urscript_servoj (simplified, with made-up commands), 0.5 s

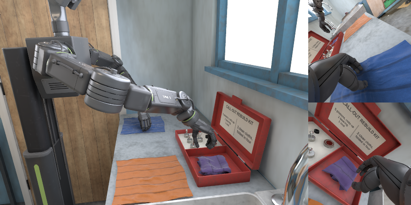R joints 72 51 -96 94 42 -49 64, 581 -241 127, -1 0 -100, 100 0 -1, 26, tips 13 20 104, 18 59 105, 4 59 105, -11 59 102, -23 61 92. L joints 61 64 -111 105 99 -18 -54, 364 219 12, 0 0 -100, -28 96 0, 28, tips 12 -17 104, 18 -59 105, 3 -58 105, -11 -54 102, -24 -56 92. Torso joints 816. Base. Camera 348 -926 514, 8 96 -28, 99 -9 -5
right: servoj([1.2521, 0.8923, -1.6731, 1.6441, 0.7323, -0.8578, 1.1116])
right: rq_move(173)
right: set_thumb([0.013, 0.020, 0.104])
right: set_index([0.018, 0.059, 0.105])
right: set_middle([0.004, 0.059, 0.105])
right: set_ring([-0.011, 0.059, 0.102])
right: set_little([-0.023, 0.061, 0.092])
left: servoj([1.0578, 1.1175, -1.9363, 1.8249, 1.7232, -0.3146, -0.9343])
left: rq_move(165)
left: set_thumb([0.012, -0.017, 0.104])
left: set_index([0.018, -0.059, 0.105])
left: set_middle([0.003, -0.058, 0.105])
left: set_ring([-0.011, -0.054, 0.102])
left: set_little([-0.024, -0.056, 0.092])
set_torso([0.816])
set_base([0.000, 0.000, 0.0000])

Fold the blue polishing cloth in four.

right: servoj([1.2527, 0.8914, -1.6731, 1.6425, 0.7340, -0.8576, 1.1101])
right: set_index([0.018, 0.059, 0.106])
left: servoj([1.0559, 0.9920, -1.9468, 1.8730, 1.2216, -0.3035, -0.3611])
left: rq_move(172)
left: set_thumb([0.013, -0.019, 0.104])
left: set_index([0.018, -0.059, 0.104])
left: set_little([-0.024, -0.055, 0.092])
set_base([0.000, 0.000, -0.0003])
